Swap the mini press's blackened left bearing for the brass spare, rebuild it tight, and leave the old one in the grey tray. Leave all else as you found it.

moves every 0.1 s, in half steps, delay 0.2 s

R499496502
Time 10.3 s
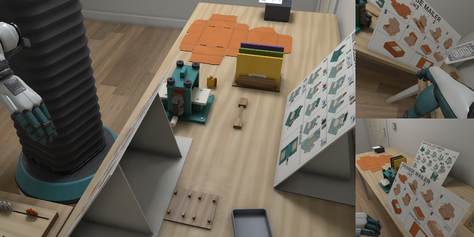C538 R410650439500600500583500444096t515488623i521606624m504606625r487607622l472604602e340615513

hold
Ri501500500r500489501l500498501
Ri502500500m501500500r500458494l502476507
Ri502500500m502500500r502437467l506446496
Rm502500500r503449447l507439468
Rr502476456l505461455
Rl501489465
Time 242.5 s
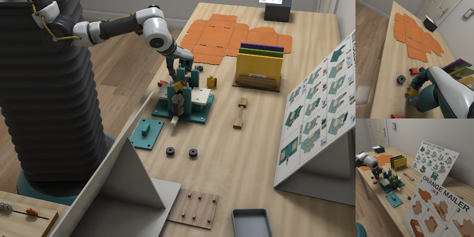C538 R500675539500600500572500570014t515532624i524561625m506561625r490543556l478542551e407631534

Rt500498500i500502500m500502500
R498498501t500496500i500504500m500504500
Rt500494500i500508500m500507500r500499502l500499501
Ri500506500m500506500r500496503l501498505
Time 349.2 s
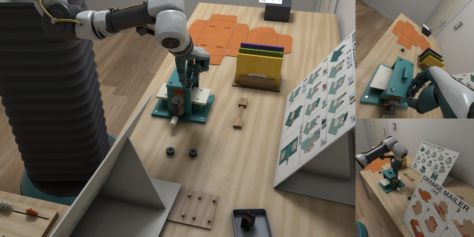C538 R507646485500600500551500586018t516527624i524561625m506558625r490541566l479539560e426604496

R494498500500590500500m500496498
R497496503501598498500t503514495i498491497m500494497r500500497l501501497
R499496504498600499500t505516495i498490496m500491496r500500497
R499498504498600499500l500500498
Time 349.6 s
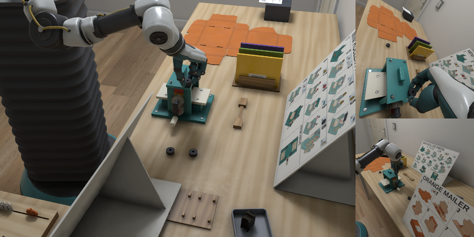C538 R507646484500600500590500544015t513531624i525562626m506560625r490540562l479539556e412614494

R499496504501602498500m500492497r500500497l500500498
R499496504501604498500l500500498
R501496504498606499500
R501496504498610501500r499501498l500501498
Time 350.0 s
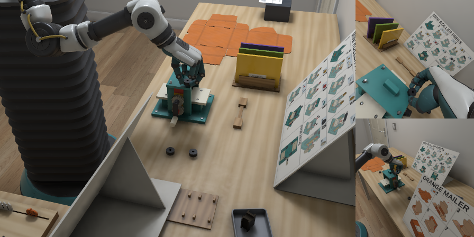C538 R506646484500600501596500471014t514531624i525561625m506560625r491540559l479540553e409623506

R501496504498612501500
R501496504498614499500
R501496504498614499500t504517495r500501499l500501499
R501496504498614499500
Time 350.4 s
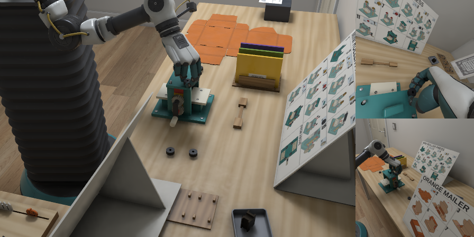C538 R506646484500600501544501410014t514531624i525561625m506559625r490541557l478541552e421624524

R501496502498610499500
R501494502499600502500t505517494i497491497r500501499
R501494502499588502500
R501494502498574499500t504511497i499494498m500495498
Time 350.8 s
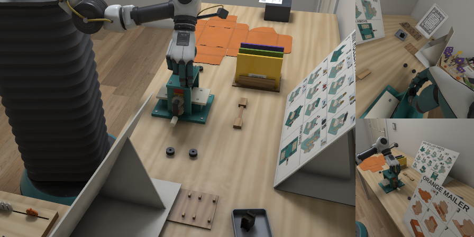C538 R506646484500600501467501406015t514531624i524561625m506560625r490542556l478542551e438611530

R501492502498546499500t501503500i500498500m500499500
R501490502500510500500t500498500i501501500m500501500r500499501
R501490502501464498500t500496500i500503500m500503500
R499492502499432498500t500494500i500506499m500508499l500500501
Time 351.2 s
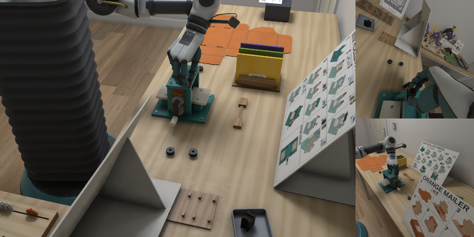C538 R506646485499600501438500422017t514530624i525562626m506561626r490542556l478542551e446600530

R499494502499412498500t500495500i499507500m500508499r500500503l500498504
R499496502500400500500t501498500i499505500r500499503l500499503
R498498501500392500500m500502500r500499507l501498505
R496496501500390500500l500500503
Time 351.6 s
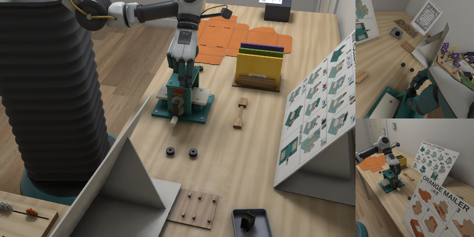C538 R507646485500600501495500400030t514524624i524569625m506570625r490541559l478540554e432616530

R498496501500390500500l500500503
R498496501501388498500r500500502l500500502
R499496502501388498500r500500502
R499496504501392498500
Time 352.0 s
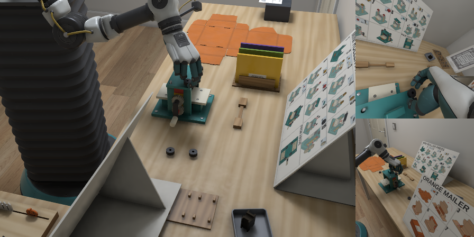C538 R507646484499600500570500429030t515525624i524569625m506570625r490540564l478540558e416625519

R499496504502396501500l501500501
R498496501502396501500
R498496501502400499500t500504500i500496500m500496500l501499501
R498496499502402499500
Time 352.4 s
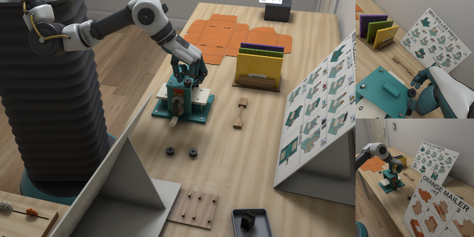C538 R507645485499600499600501491030t515525624i524569625m506570625r490540566l479540559e409622505

R500496500504404501500i500496500m500496500
R500496500504402501500t500503500i500496500m500496500
R499496502502406501500t500500501i500496500m500496500
R499496504502434501500t500498500i500496500m500496500
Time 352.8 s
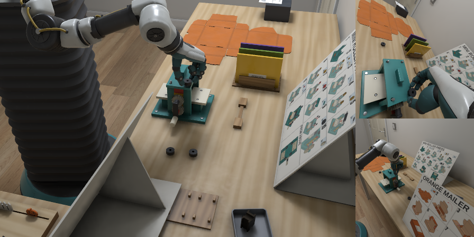C538 R507646484500600499574501567022t515528624i524565625m506565625r490540566l479539560e417610494

R499498504502468501500t500497500i500501500m500496500
Rm500496501
R496496501500498500500i500502500m500496500
Rt500501500m500500499
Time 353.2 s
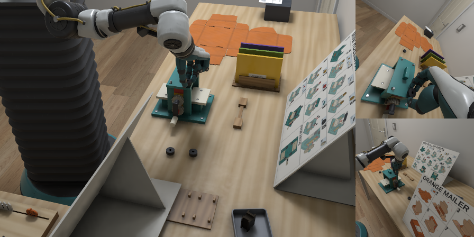C538 R507646485500600500550500587021t515526624i524564625m506560625r490540566l479539560e427604497

Rt501507499i499496499m500497498r500500499l500500499
Rt501514497i499493498m500494497r500500497l500500498
Rt502518495i499491498m499491497l500500497
R497496503498502499500t501511497i499495499m499494498r500500497
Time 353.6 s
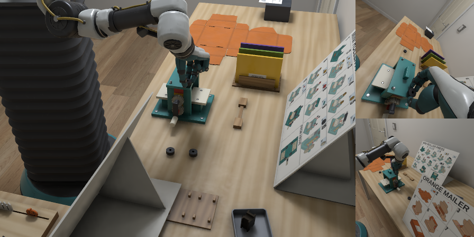C538 R507646484500600500549500587018t515529624i523563625m506560625r490540566l479539559e427604497

R498496501498532499500i499495499m500494498r500500497l501501497
R498496501500572500500r500500497
R495496503500592500500t501512497i499494498r500500497l501501498
R495496503501596498500t501513496i499493498m499493497r500500497l500500498
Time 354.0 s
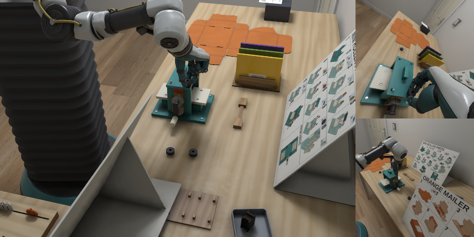C538 R507646484500600500570501572016t515530624i523562625m506559625r490540561l479540555e419609495

R497496503501596498500t502516495i499491497m499491496l500500498
R499496504500598500500r500501497l500500498
R499496504498604499500t503515495l500501498
R499496504498606499500
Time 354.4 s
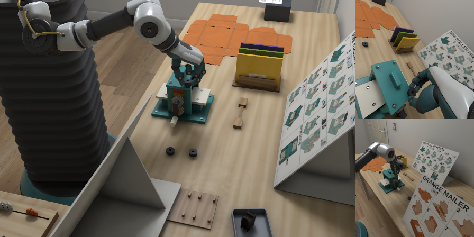C538 R507646484500600500598500517015t514531624i524562625m506559625r491540559l479540553e409616496

R499496504498606501500r499501499
R501496504499608502500
R501496504499612502500r499501499l500501500
R501496504498614501500
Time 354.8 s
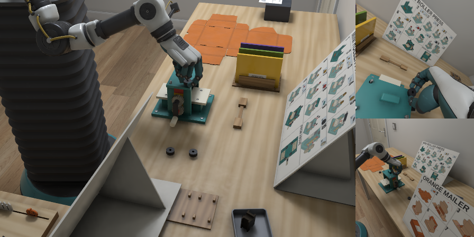C538 R506646484500600501576501434015t514530624i524561625m506559625r490542557l479541551e414625517

R501496504498612501500
R501496504498612501500
R501496504499610502500
R501494504499598502500t505517495i498493498r500501500
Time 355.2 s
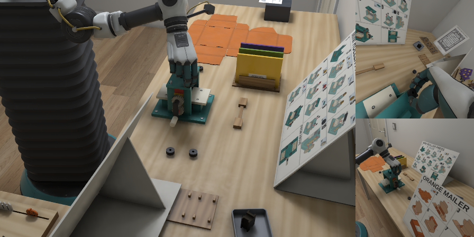C538 R506646484500600501501501400015t514530624i524561625m506558625r490542556l478542551e430618529

R501494504499586502500
R501494504500568500500t503510498i499496499m500495498
R501490502500542500500t500502500i500499500m500499500r500499500
R501490502500506500500t499498500i501501500m500501500
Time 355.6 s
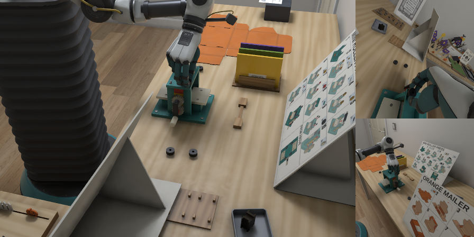C538 R506646484500600500441500419015t514530624i523562625m506559625r490543556l478542551e445603530

R501490502500460500500t500496500i501503500m500503500
R499492504500428500500t501494499i500506499m500509499r500500501l500499501
R499494504500410500500t501495500i500506500m501509499r500499504l500498504
R497496503500400500500t501498500m501508499l500499503
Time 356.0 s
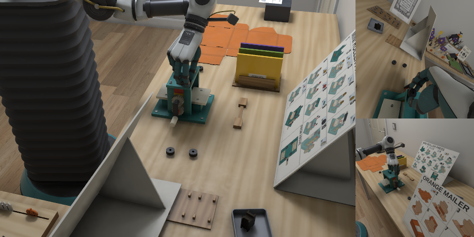C538 R507646484500600500453500412021t513527624i524564625m505563626r490542556l478542551e444604530

R498498501500390500500t501500501m501502500r500499507l501499505
R498496501500388500500l501499504
R498496501500388500500r500500504l501499504
R498496501501388498500r500500502l500500502
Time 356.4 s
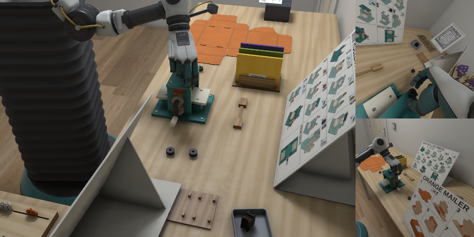C538 R507646484499600500537500407031t514524624i524569625m507570625r490540564l479539557e423622526

R499496504501390498500
R499496504501392498500r500500501l500500501
R499496502502396501500
R498496501502398501500
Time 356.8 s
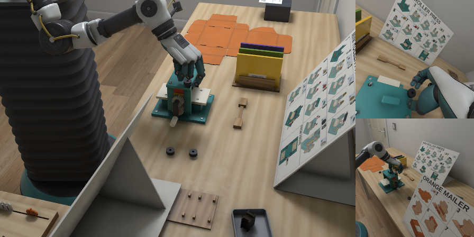C538 R507646484500600499593500464030t515524624i524569625m507570625r490540566l478539559e410624509

R498496501502398501500t500505500i500496500m500496500
R499496502504400501500
R500494500504404501500t500505500i500495500m500496500
R500496500504406499500t500505500i500495500m500496500
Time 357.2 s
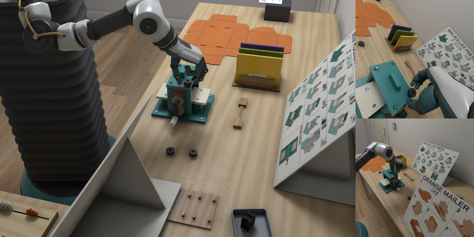C538 R506646484499600498592501539024t515528624i524566625m507567625r490540566l479539560e411615495

R499496502502408499500t500499500i500495500m500496500
R499496504502436501500t500499500i500495500m500496500
R499498504i499500500m500495501
R496500501500528500500
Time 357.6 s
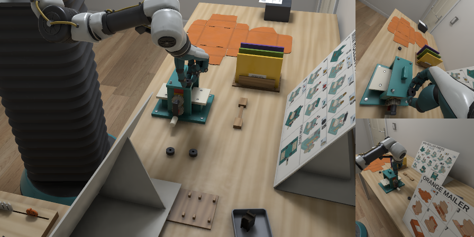C538 R507646484501600500556500583019t515528625i524563626m507563625r490540566l479539560e422607495

R494498500500570500500m500495500
R494496500500592500500t500503499i500498499m500498499
R498496501500596500500t501510498i500495499m499494497r500500499l500500499
R499498504500598500500t502516496i499492498m499490496r500500497l501500497
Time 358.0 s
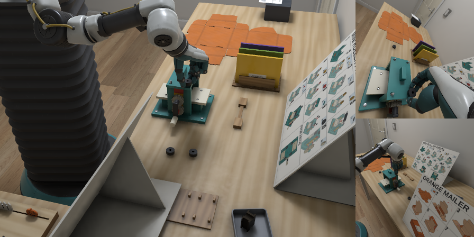C538 R507646484500600500577500564019t515527625i523563626m507561627r490540566l479539560e418609494

R499498504500602500500t502519494i499490497m499488494
R499496504498604499500r500500497l501501497
R499496504498606499500t502519494m499488495r500500497l501500497
R499496504498606499500i498491497l500500498
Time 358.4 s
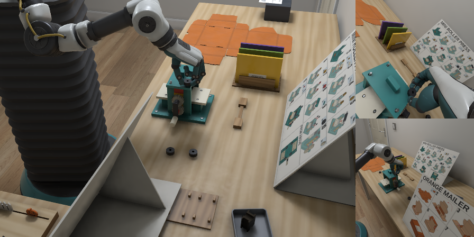C538 R507646484499600500599501486015t514530624i524561625m507560626r490540563l479539557e408622503

R499496504498612499500r500500497l500500498
R499496504498614499500
R499496504498612499500t503519494r500501497l500501498
R501496504499614502500
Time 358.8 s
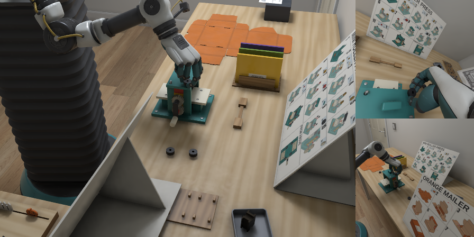C538 R506646484500600501559500419015t514530624i524561625m506559626r490540560l479540554e418625522

R501496504499612502500
R501496504498608501500m500489495r500501498l500501498
R501494504498596501500
R501494504500586500500
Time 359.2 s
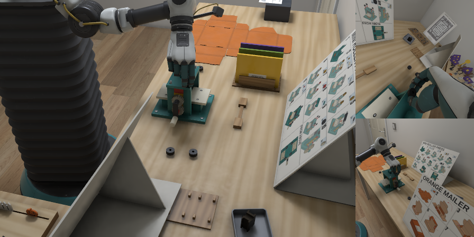C538 R506646484500600501480501402015t514530624i523561625m506559626r490541557l478541552e435614530

R501494502500570500500t502511497i499495498m499494497
R501490502498540499500t500501500i500499500m499499500r500500501l500500501
R501490502498500499500t500498500i500502500m500501500
R499490502501458498500t501496500i500504500m500503500
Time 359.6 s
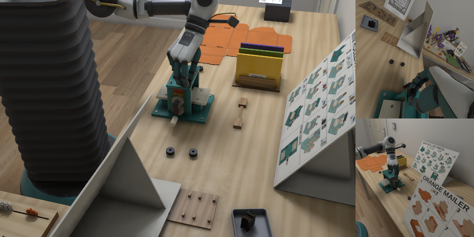C538 R506646484499600500437500423017t513529624i524561625m506561627r490542556l478541551e446600530

R499492504501428498500t501493500i500507500m500510499r500499502l500500501
R497494503500410500500t501495500i500507500m500509498r500499504l500500503
R497496503500398500500t501498500i500504500m500506499l501498505
R498496501500390500500t501501500m500501499l500499503
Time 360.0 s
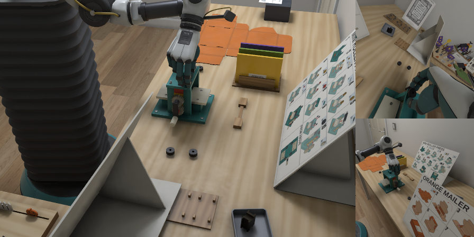C538 R507646485500600501478501402030t514523624i524568625m506569626r491541559l478541553e436613530

R498496501500390500500m500499500r500500502
R498496501500388500500r500500502l500500502
R498498501501388498500m500499500
R499496502501390498500r500500502
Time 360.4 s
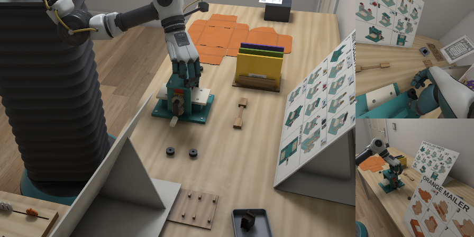C538 R507645484499600500557501418031t515524624i524569625m506570625r490540562l478540556e419624522

R499496502501392498500r500500502l500500501
R499496504502394499500
R499496504502398501500r500500502l501500501
R498496501502398501500t500505500i500495500m500495500l501499501
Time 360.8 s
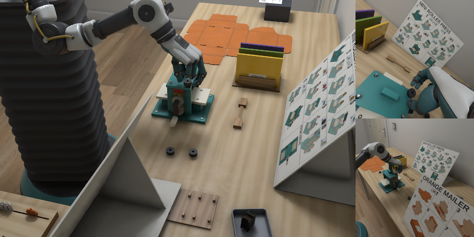C538 R507646485500600499599500485030t515524624i524569625m506570625r490540565l478540558e409622504

R500496500502402499500
R500494500504404499500t500505500i500495500m500495500
R500494500504404501500t500504500i500495500m500495500
R500494500502410501500t500499500i500495500m500495500
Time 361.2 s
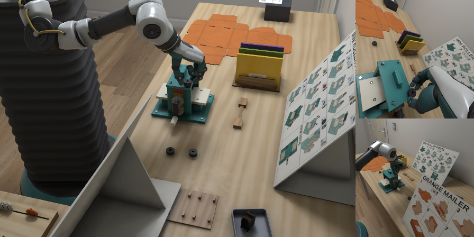C538 R507646485500600499583500555021t515528624i524564625m506565625r491540566l479539559e414612494

R499498504502440501500i500495500m500495500
R496500505502472501500i500500499m500495500
Rm500495500
Rt500502500i500498500m500500499
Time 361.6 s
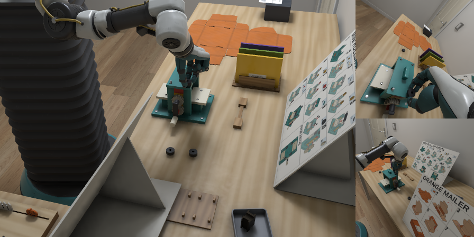C538 R507646485500600500550500587018t515527625i524561626m506559625r491540566l479539559e426604496

Rt501510498i499494499m500497498r499500499l500500499
Rt501516496i499491498m500493496r500500497l500500498
R498498501499508502500t502519494i498489497m500490496l501500497
R498498501499540502500r500500497
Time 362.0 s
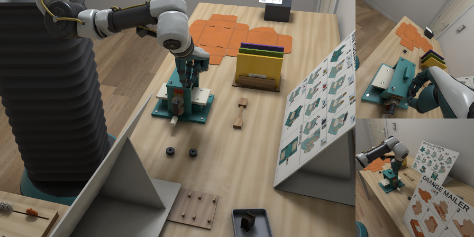C538 R507646484500600500550500587016t515529624i524561626m506559625r490540565l479539558e426604496

R496496501498576499500m499490496r500500497l501501497
R496496501498592499500i498489496
R495498503500598500500r500500497l500500498
R497498503501600498500r500500497l500500498
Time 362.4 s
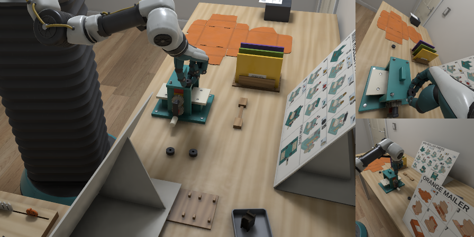C538 R507646484500600499578501563015t514530624i524560626m506559625r490540561l479540555e418609494

R497498503500600500500
R497498503500602500500
R499498504498606499500t504518494r499501498l500501498
R499498504498606501500
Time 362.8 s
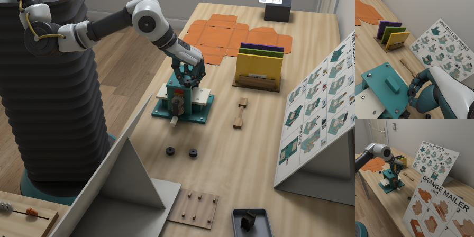C538 R507646484500600501599500484015t514530624i524560626m506559625r491540558l479540553e408622503

R498498506499608502500
R498496506499612502500r500501499l500501499
R498496506498614501500
R500496506498614501500
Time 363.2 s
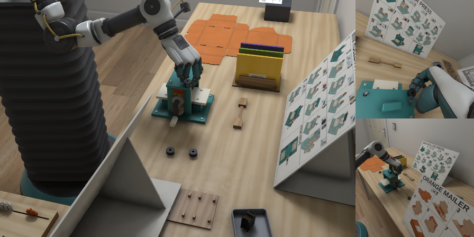C538 R506646484500600501557501418015t514530624i524560626m506558625r490541557l478541551e418624522

R501496504498612501500t504518494r500502499
R501496504500608500500
R501496504500594500500
R501496504499584502500
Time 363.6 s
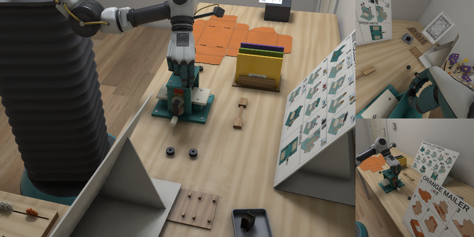C538 R506646484500600500478501403015t514529624i524560625m506558625r490543556l478542551e436613530

R503494505499564502500t503509498i499495498m500495498
R501490504500536500500t500500501i500499500m500499500
R501490504501496498500t500498500i500502500m500502500
R501490502501452498500t500496500i500504500m500504500
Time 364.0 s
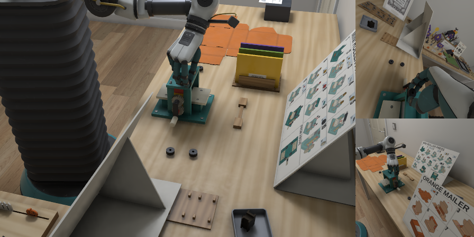C538 R506646484499600500436500423016t514529624i524560626m506559626r490543556l478542551e446600530

R501492504501426498500t501493499i500509499m500510499r500499502l500499501
R499494504500410500500t501495500i499508500m500510499r500496504l500498505
R497496503500396500500t501499500i500505500m500508499r500499505l500499504
R498498501500390500500m500502500r500499503l501498504
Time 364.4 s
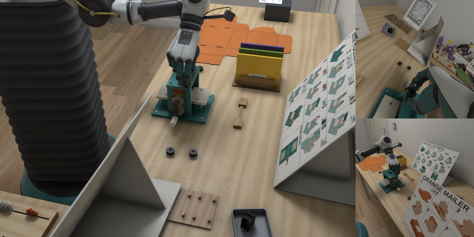C538 R507645485500600501480501402031t514523624i524568625m506569625r490542558l478540552e436613530

R498498501500388500500m500499500r500501505l501499504
R498496501501390498500m500498500l501499504
R498496501501390498500l500501503
R499496502501390498500r500500502l500500501
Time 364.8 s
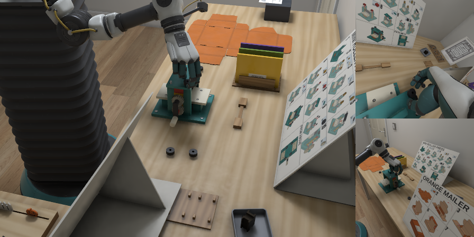C538 R507646484499600500559501419031t515524624i524570625m506570625r490541563l479539558e419624522

R499496504501392498500l500500501
R499496504502394501500r500499501
R499496502502398501500r500499501
R500496500502400499500t500504500i499495500m500496500
